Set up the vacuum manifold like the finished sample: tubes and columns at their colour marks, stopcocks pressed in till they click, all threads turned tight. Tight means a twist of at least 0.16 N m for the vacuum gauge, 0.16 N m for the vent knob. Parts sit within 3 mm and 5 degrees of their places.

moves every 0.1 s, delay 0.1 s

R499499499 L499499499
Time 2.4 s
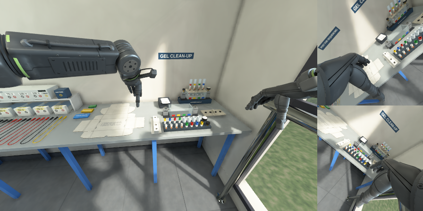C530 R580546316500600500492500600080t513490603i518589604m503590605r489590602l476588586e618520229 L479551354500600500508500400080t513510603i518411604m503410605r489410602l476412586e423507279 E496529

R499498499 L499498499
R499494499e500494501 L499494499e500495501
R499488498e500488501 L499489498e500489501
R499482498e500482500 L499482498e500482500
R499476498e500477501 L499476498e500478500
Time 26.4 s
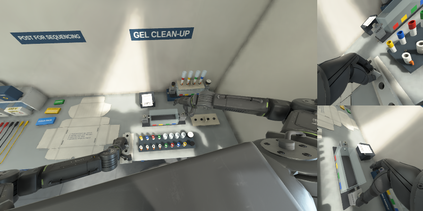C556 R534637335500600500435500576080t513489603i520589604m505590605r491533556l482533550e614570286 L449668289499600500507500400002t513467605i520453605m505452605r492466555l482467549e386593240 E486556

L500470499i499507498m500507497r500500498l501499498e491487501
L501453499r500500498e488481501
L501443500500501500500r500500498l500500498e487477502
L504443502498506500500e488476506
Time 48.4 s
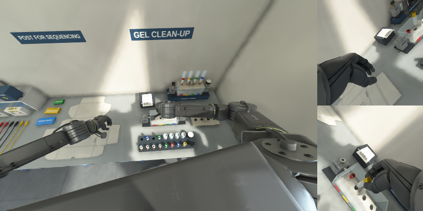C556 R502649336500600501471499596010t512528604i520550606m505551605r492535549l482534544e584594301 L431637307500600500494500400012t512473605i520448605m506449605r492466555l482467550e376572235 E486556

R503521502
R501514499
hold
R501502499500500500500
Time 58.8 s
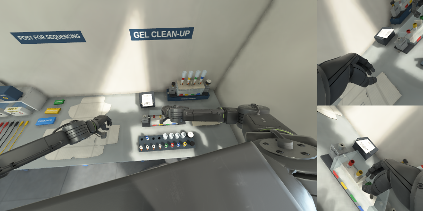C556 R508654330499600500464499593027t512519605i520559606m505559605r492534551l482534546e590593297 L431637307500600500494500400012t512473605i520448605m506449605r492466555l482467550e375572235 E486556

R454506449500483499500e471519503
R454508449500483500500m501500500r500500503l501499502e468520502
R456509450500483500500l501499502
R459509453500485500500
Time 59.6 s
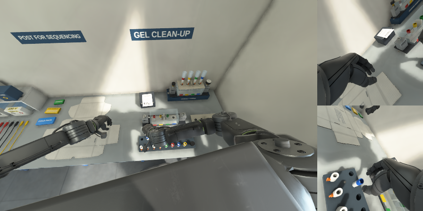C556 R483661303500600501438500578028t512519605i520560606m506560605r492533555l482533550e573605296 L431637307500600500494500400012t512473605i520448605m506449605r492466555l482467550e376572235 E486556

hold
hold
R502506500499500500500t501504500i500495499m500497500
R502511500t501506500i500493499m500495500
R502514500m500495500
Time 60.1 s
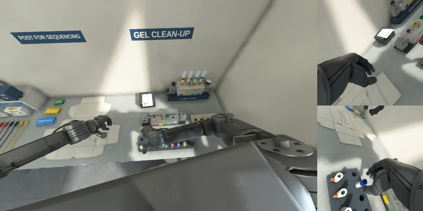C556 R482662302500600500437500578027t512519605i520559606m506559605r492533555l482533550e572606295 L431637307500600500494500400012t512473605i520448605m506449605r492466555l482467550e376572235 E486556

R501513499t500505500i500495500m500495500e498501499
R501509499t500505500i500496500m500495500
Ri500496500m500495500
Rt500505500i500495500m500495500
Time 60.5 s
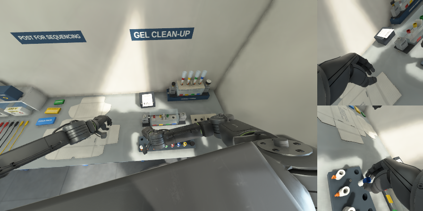C556 R482667302500600500437500578012t513527605i520551605m506552605r492533555l482533550e571607295 L431637307500600500494500400012t512473605i520448605m506449605r492466555l482467550e376572235 E486556

Rt500502499i499500500m500499499
Rt500507497i499498499m499498498r500501499l500500499
R501498499t501509497m499497498r500500497l500500498
R501485500i499496499
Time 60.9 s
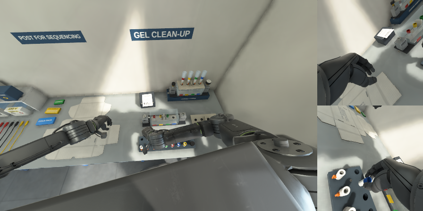C556 R482667302500600500437500578010t513528604i520551605m505551605r492534555l482533549e571607295 L431637307500600500494500400012t512473605i520448605m506449605r492466555l482467550e376572235 E486556

R502469501500501500500l501500498
R506453505500502500500r500500498l501501498
R514446510500503500500r500500498e514481516
R527454521500506500500e525476514
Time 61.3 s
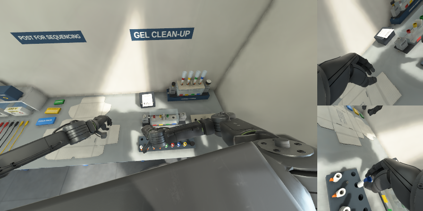C556 R483659302500600500438500578010t513528604i520551606m505551605r492533552l483533547e573605297 L431637307500600500494500400012t512473605i520448605m506449605r492466555l482467550e376572235 E486556

R540467532500510500500t500507498r500500498l500500498e535473508
R549481539500513500500e542472501
R552490542501514500500e543472497
R554494543501514500500
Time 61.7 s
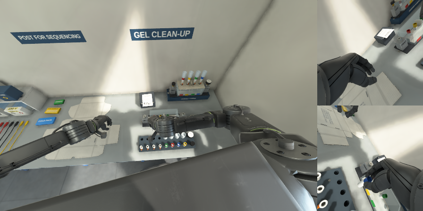C556 R494646312500600500446500584010t513528604i520551606m505551605r492533550l483533545e583597300 L431637307500600500494500400012t512473605i520448605m506449605r492466555l482467550e376572235 E486556

R554496544501514500500r499501499l500501499
R554497544501513500500
R553500543501513500500
R547511538501512500500
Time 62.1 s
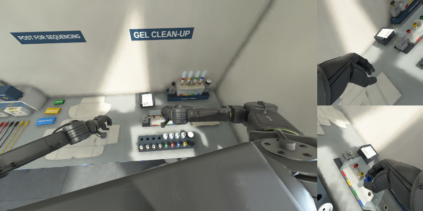C556 R515644329500600500462499593010t513528604i520551606m505551605r491534549l482534544e600585296 L431637307500600500494500400012t512473605i520448605m506449605r492466555l482467550e376572235 E486556

R539522531501510500500t499506498r500501499
R525529519
R514528509500503500500e498505498
R505523502
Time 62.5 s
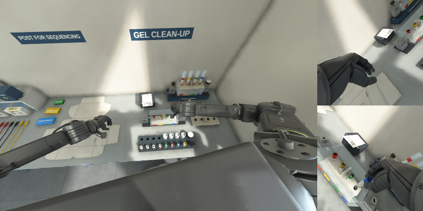C556 R527651339499600501472499596010t512528604i520550605m505551605r492535548l482534544e602584293 L431637307500600500494500400012t512473605i520448605m506449605r492466555l482467550e375572235 E486556

R501516500
hold
hold
hold
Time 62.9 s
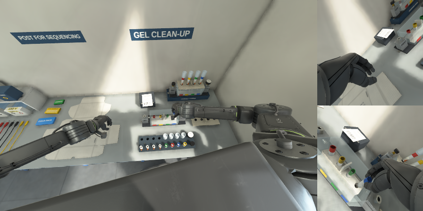C556 R528657340499600501473499596010t512528604i520550605m505551605r492535548l482534544e602586293 L431637307500600500494500400012t512473605i520448605m506449605r492466555l482467550e376572235 E486556

R501500499
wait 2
R500500498501500501500
R499501496502500503500
R498502496503500504500
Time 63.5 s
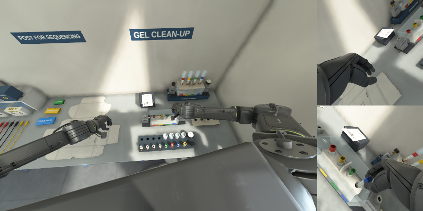C556 R528657339498600502473498596010t512528604i520550605m505551605r492535548l482534544e602586292 L431637307500600500494500400012t512473605i520448605m506449605r492466555l482467550e376572235 E486556

R499504497t501507498i500496498r500501500
R500505498
R500507499
R500507499
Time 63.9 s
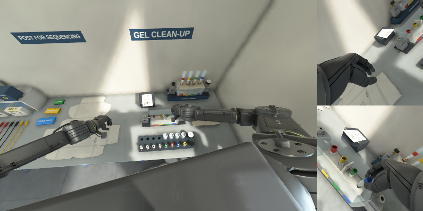C556 R527659339496600503473496596009t512528604i520550605m505551605r492536548l482534544e602587291 L431637307500600500494500400012t512473605i520448605m506449605r492466555l482467550e375572235 E486556

R501507499
R501499499
hold
R500497500
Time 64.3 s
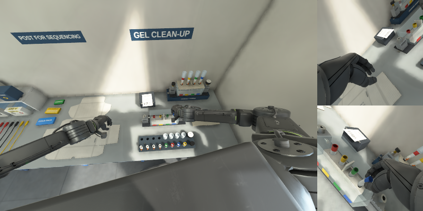C556 R527659339496600503473496596009t512528604i520550605m505551605r492536548l482534544e602587291 L431637307500600500494500400012t512473605i520448605m506449605r492466555l482467550e375572235 E486556

hold
Rt502506499i499496499
hold
R501498499
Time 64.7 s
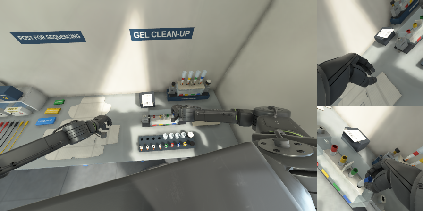C556 R527659339496600503473496596009t512528604i520550605m505550605r492536548l482534544e602587291 L431637307500600500494500400012t512473605i520448605m506449605r492466555l482467550e376572235 E486556

R501495499
R501492499
R500492499
R500494499
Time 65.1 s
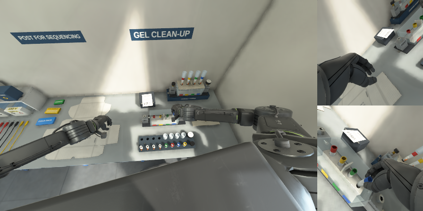C556 R528657339496600503473496596009t513528605i520550605m505550605r492536548l482534544e602587291 L431637307500600500494500400012t512473605i520448605m506449605r492466555l482467550e375572235 E486556

hold
R500498499
hold
hold
hold
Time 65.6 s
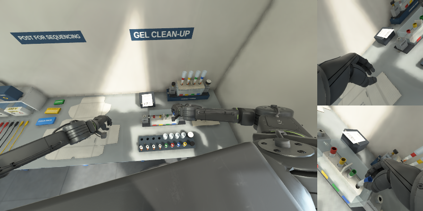C556 R527656339496600503473496596009t513528605i520550605m505550605r492536548l482534544e603586291 L431637307500600500494500400012t512473605i520448605m506449605r492466555l482467550e375572235 E486556

R500501499499500499500
R499503499497500496500
R499505499497500494500
R499505499
R500506499499500498500
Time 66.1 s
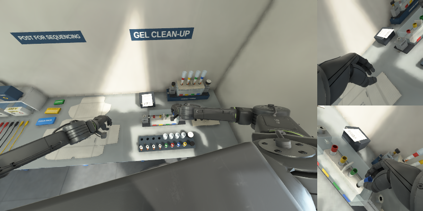C556 R527658339501600500473500596009t513528605i520550605m505550605r492536548l482534544e601587293 L431637307500600500494500400012t512473605i520448605m506449605r492466555l482467550e376572235 E486556

R500506499
R501507499
R501507499
R500507499
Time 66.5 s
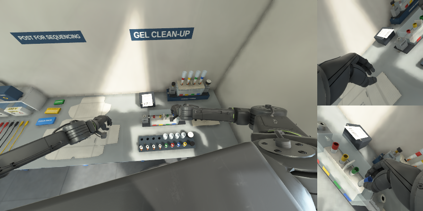C556 R527660339501600500473500596009t513528605i520550605m505550605r492536548l482534544e600588293 L431637307500600500494500400012t512473605i520448605m506449605r492466555l482467550e375572235 E486556

R500506499
R500506499t500507498m501498500
R501507499
R500507499
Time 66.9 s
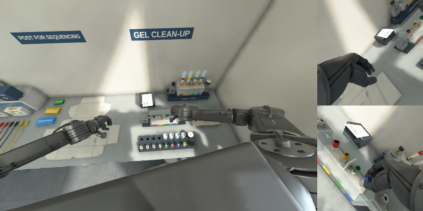C556 R527662339501600500473500596010t512528605i520550605m505551605r492536548l482534544e600589292 L431637307500600500494500400012t512473605i520448605m506449605r492466555l482467550e376572235 E486556

R500507499
R500506499
R500504499
hold
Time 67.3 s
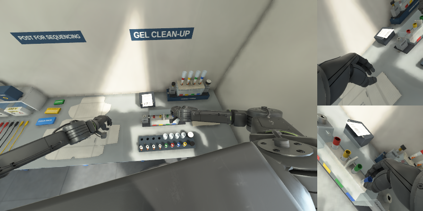C556 R527665339501600500473500596010t512528604i520550605m506551606r492536548l482534544e599590292 L431637307500600500494500400012t512473605i520448605m506449605r492466555l482467550e375572235 E486556

hold
Rt501506499i499497499
R501499499t501502500i500499500m500499500
Rt500499500i500501500m500501500
R501497499t500499500i500501500
R501486499t500498500i500502500m500502500
R503473500500499500500t500498500i500503500m500503500
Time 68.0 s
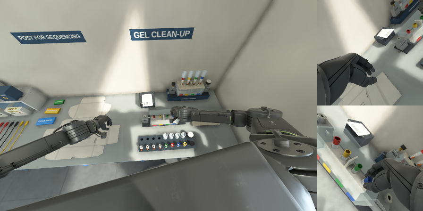C556 R527665339501600500473500596012t512526605i520551605m506552606r492536548l482534544e599590292 L431637307500600500494500400012t512473605i520448605m506449605r492466555l482467550e376572235 E486556

R511468500498495499500t500496500i500505500m500505500r500500501l500500501
R519472500495490498500r500498503l500499503
R526483500493485497500r500499503
R529492499492482497500
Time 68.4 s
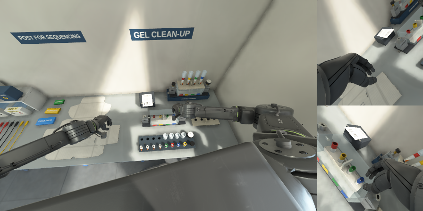C556 R530656339502600498468503595020t512523605i520555605m506556606r492535549l482534545e603584292 L431637307500600500494500400012t512473605i520448605m506449605r492466555l482467550e376572235 E486556

R530498499492480496500m499500499r500500502l501499502
R530501500492479496500l501499502e512475500
R530502500493479496500t501500500r500500502
R531502500494479497500r500500502l500500502
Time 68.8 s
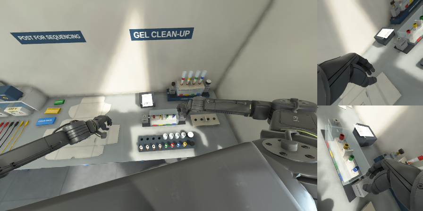C556 R540654338508599490447513584021t512522605i520556605m505557605r492534552l482533548e609575291 L431637307500600500494500400012t512473605i520448605m506449605r492466555l482467550e375572235 E486556

R532502499496478497500
R532502499497478498500r500500502
R532502498498478498500
R532502498499478499500r500499501
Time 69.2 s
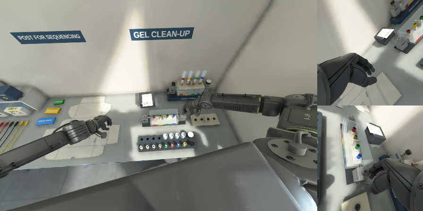C556 R551655339515598487428520567022t513522605i520556605m505557605r492534554l482532549e612568290 L431637307500600500494500400012t512473605i520448605m506449605r492466555l482467550e375572235 E486556

R532502498500477501500
R533502498501477502500
R533502498502477503500
R533502498502478505500
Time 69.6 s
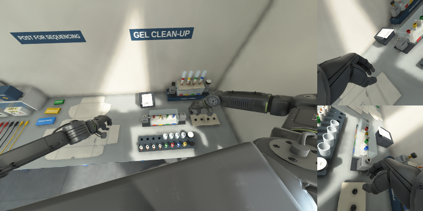C556 R564656338518598492412519543022t513522605i520556605m505557605r492533555l482533550e615565286 L431637307500600500494500400012t512473605i520448605m506449605r492466555l482467550e375572235 E486556

R532502498502478506500
R531502498502479507500
R531504498501479508500
R530506498501479509500
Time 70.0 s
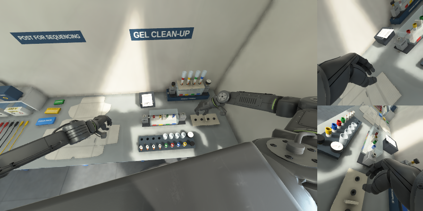C556 R574657338513599497403513522022t513522605i520556605m505557605r492533555l482533550e616565284 L431637307500600500494500400012t512473605i520448605m506449605r492466555l482467550e375572235 E486556

R528510499501480509500
R525514499501482509500
R518520499500488506500
R512522498500493503500
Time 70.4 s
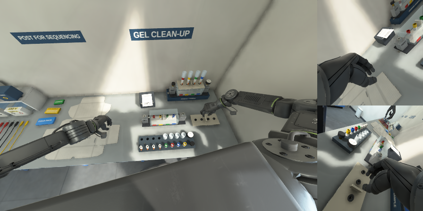C556 R584660338503600500400503499022t513522605i520556605m505557605r492533555l482533550e615569285 L431637307500600500494500400012t512473605i520448605m506449605r492466555l482467550e375572235 E486556

R505516499
hold
R500502499
hold
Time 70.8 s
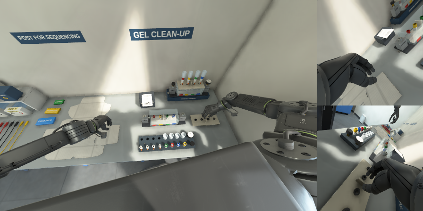C556 R587667338500600499400500493022t513522605i520556605m505557605r492533555l482533550e612574287 L431637307500600500494500400012t512473605i520448605m506449605r492466555l482467550e375572235 E486556

hold
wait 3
R499498499
hold
hold
